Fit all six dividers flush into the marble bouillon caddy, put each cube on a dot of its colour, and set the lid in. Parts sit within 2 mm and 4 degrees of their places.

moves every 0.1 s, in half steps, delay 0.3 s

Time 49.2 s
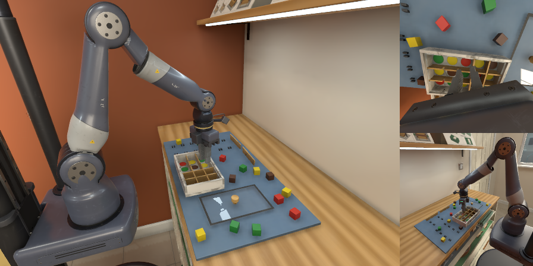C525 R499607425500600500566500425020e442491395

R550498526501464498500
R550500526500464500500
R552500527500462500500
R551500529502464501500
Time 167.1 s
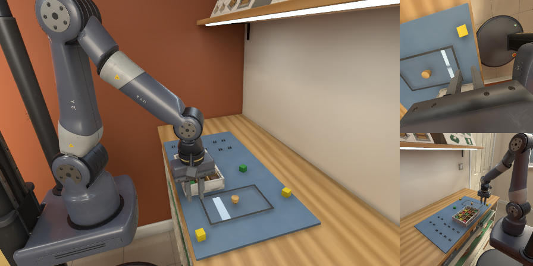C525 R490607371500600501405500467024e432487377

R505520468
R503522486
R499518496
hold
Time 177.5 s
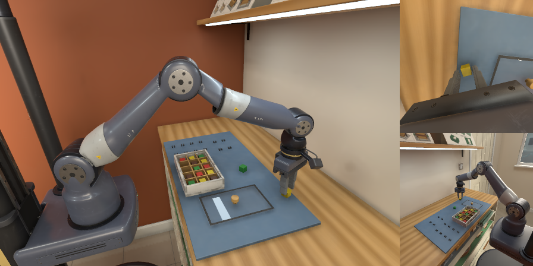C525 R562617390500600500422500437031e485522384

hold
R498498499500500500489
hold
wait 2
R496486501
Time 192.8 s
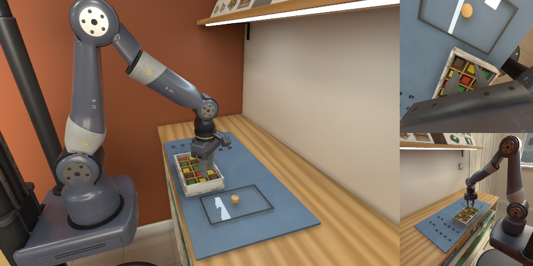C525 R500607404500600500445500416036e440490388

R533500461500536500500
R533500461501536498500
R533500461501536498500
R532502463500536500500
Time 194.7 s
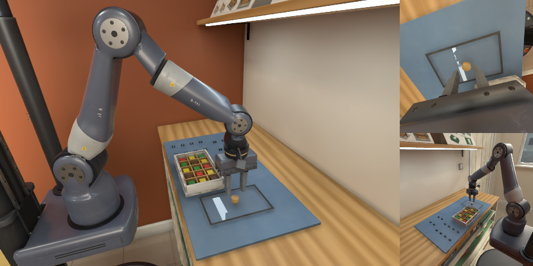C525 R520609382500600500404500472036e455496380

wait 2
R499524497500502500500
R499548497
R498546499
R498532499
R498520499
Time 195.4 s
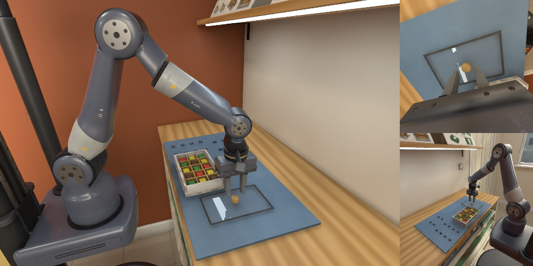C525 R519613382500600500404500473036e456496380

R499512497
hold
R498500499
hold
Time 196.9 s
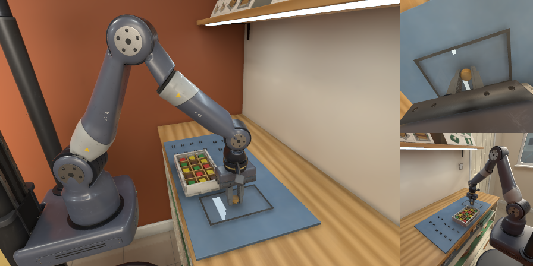C525 R519620382500600500403500474023e461500380

R477438528500470500500
R474458531500466500500
R477476530502464501500
R477484530502464501500
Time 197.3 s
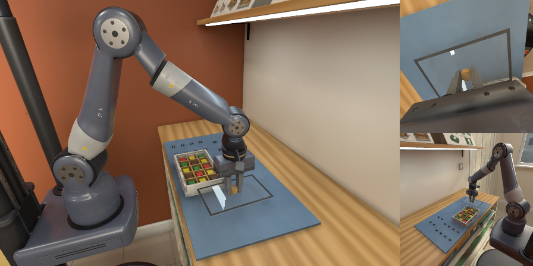C525 R518609384501600500406501466023e454495381

R477488530502466501500
R474492531502466501500
R474496531502464501500
R477498530502464501500
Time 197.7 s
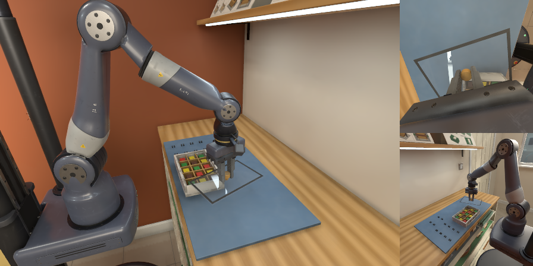C525 R513602391500600501418501442023e446492383

R477498530502466501500
R476498532502466501500
R474498531502464501500
R474498531502464501500
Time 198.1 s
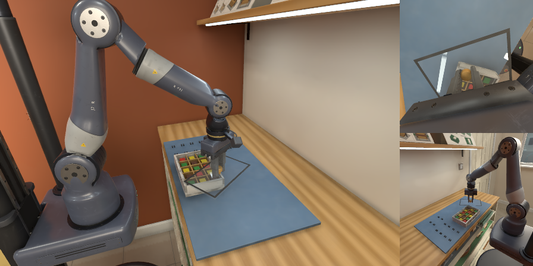C525 R508602398499600502437501422023e443490385

R477498530500466500500
R476498532500464500500
R475498529502464501500
R475498529501466503500
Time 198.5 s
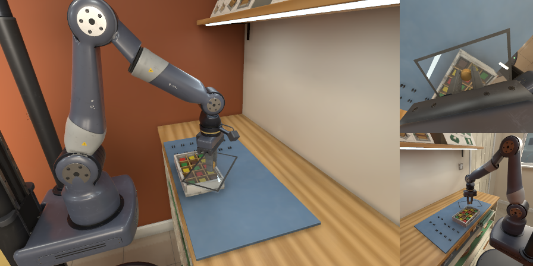C525 R502602405498600503460502408023e440489387

R475498529501466503500
R477498530502464501500
R475498529502464501500
R475498529501466503500
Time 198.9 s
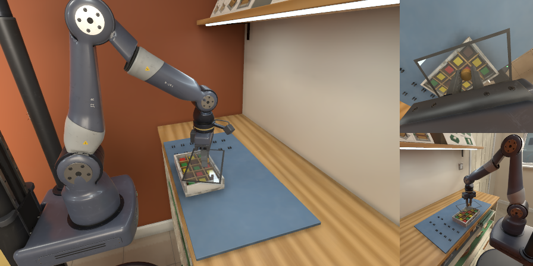C525 R497602412497600502486502401023e437489389

R477498528499470502500
R483498524500474500500
R489498513502482501500
R494498504
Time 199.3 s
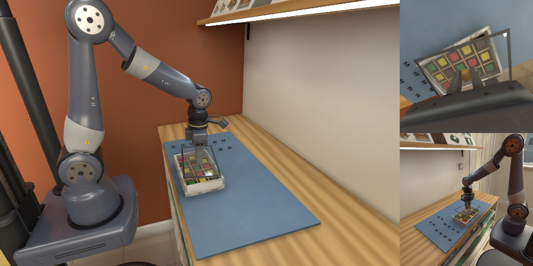C525 R492602419495600502513503401023e435488390

hold
hold
hold
hold
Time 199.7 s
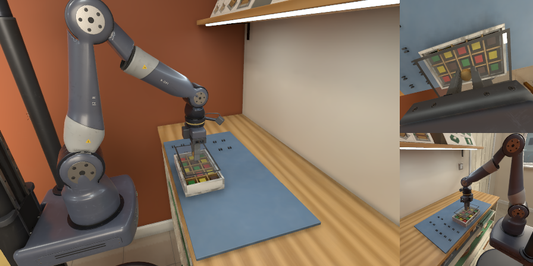C525 R489602422495600502526503404023e435488391

R501498498
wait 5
R499518502
R499534504
R497532503
R498522499
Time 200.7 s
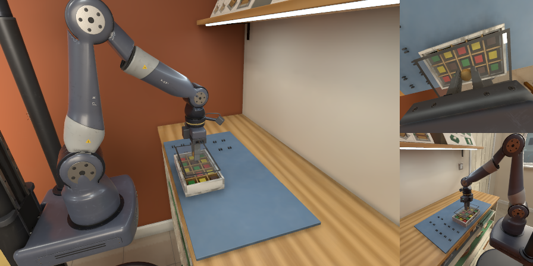C525 R489602422495600502526503404023e435488391

R503510497
R506502494
R504502495498500495500
R501506498497500490500
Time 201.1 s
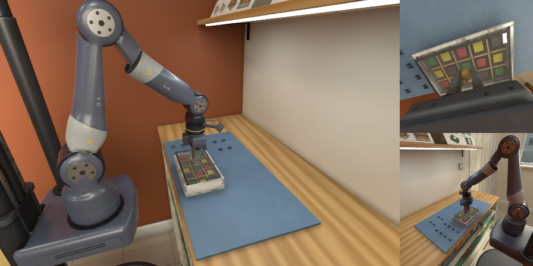C525 R489609423495600502526503404023e439490394

R499508497499500491500
R499508497
R499514497
R499518497
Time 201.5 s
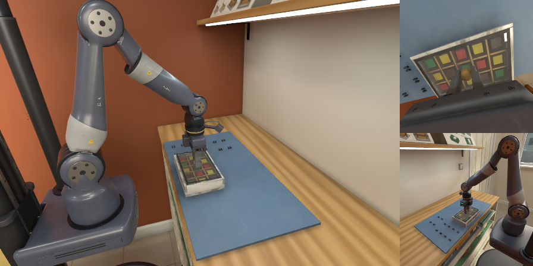C525 R490610423499600501526501403023e439490394

hold
hold
R499508497
R499502497
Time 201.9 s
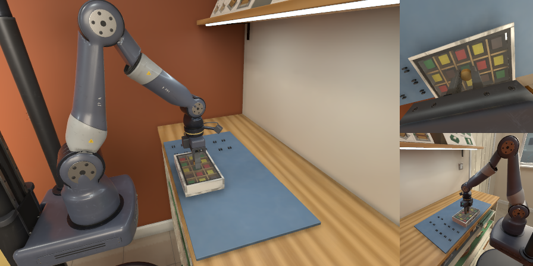C525 R490611423500600500526500403023e439490395

hold
hold
R499502497500500500532
hold
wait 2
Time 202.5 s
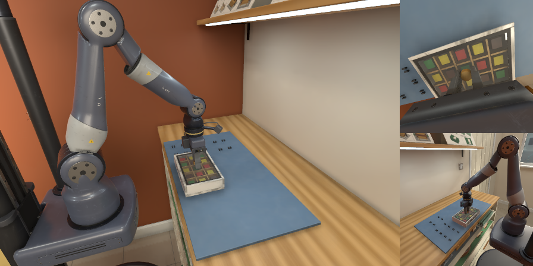C525 R490611423500600500526500403023e439490395

hold
hold
R497500501
R497494501
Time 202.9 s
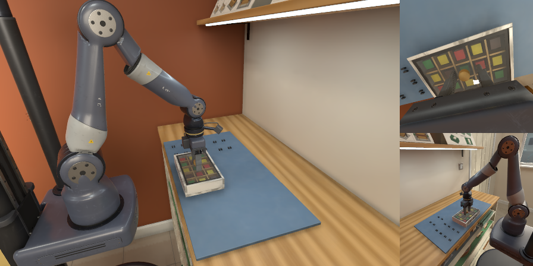C525 R490611422500600500526500403053e439490394

R498484499
R500464500
R501444498
R501422498
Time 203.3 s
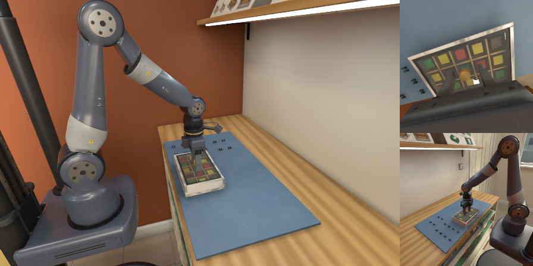C525 R489611423500600500526500403055e439490394

R501404498
R498406499
R498418499
R501440498
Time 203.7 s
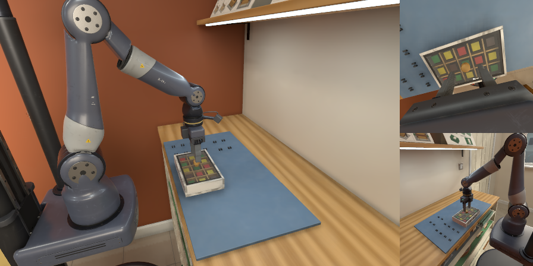C525 R490599423500600500526500403055e431487390

R501462498
R500482500
hold
hold
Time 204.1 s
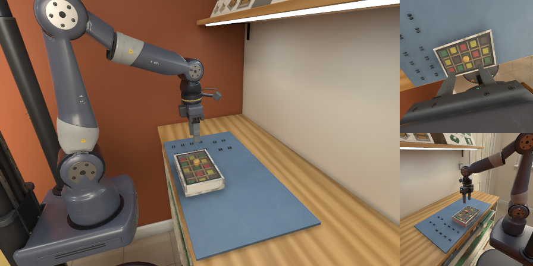C525 R489581423500600500526500403055e423485386

hold
hold
hold
hold
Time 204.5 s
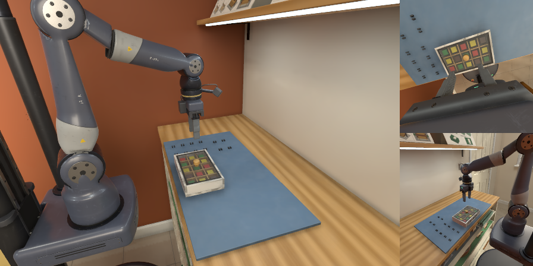C525 R489579423500600500526500403055e422485385

hold
hold
hold
hold
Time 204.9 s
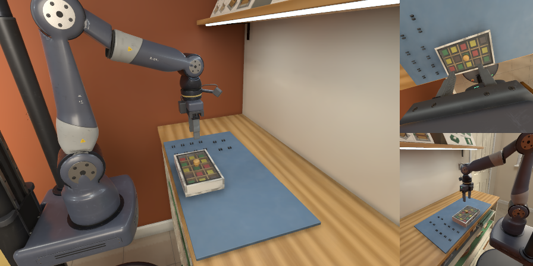C525 R489579423500600500526500403055e422485385

hold
hold
hold
hold
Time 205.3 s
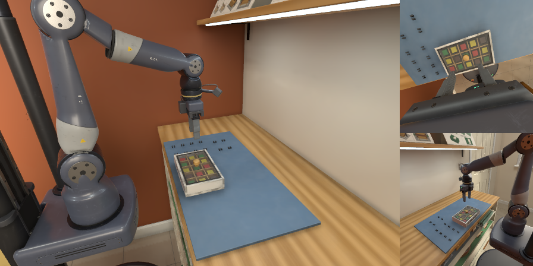C525 R489579423500600500526500403055e422485385

done
